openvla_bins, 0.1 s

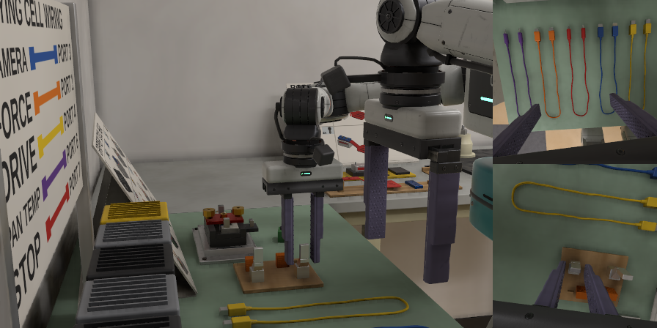R 97 158 1000, 2 98 22, -99 5 -15, 34. L 180 96 663, 1 98 22, -24 -21 95, 128. Base. Camera 420, -2 -98 -21

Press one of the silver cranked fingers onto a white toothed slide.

128 129 128 128 128 128 68 128 128 128 128 128 128 255 128 128 128
